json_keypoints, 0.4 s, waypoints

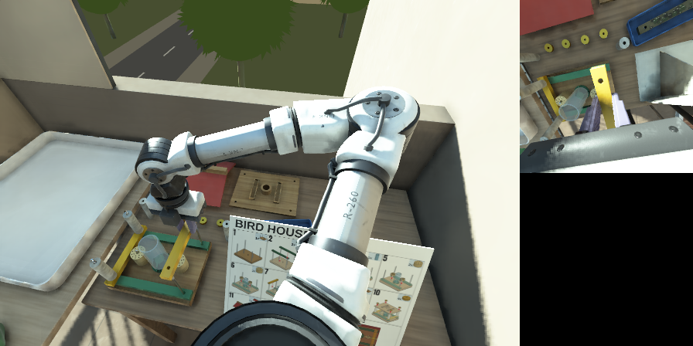R 539 211 199, 0 0 -100, -10 -99 0, 21. Base. Camera 250 7 717, 68 6 -73, 9 -100 0
{"arm": {"points": [538.7, 210.4, 319.3, 541.1, 231.0, 199.4, 537.1, 190.4, 199.3]}, "base": [0.0, 0.0, 0.000]}

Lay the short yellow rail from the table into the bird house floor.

{"arm": {"points": [535.0, 211.5, 308.3, 536.0, 222.2, 188.4, 534.0, 202.3, 188.2]}, "base": [-0.1, -0.4, -0.001]}
